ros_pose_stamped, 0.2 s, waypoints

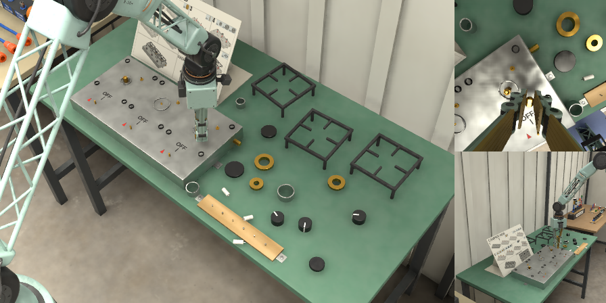R 771 89 105, -6 6 -100, -65 -76 -1, 16. Camera 22 -810 1435, 43 46 -78, 67 -74 -6
pose: {position: {x: 0.7711, y: 0.0893, z: 0.1050}, orientation: {x: -0.936, y: 0.349, z: 0.037, w: 0.019}}
gripper: {position: 0.0155}

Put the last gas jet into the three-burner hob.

pose: {position: {x: 0.7622, y: 0.1134, z: 0.1092}, orientation: {x: -0.937, y: 0.349, z: -0.026, w: -0.010}}
gripper: {position: 0.0000}
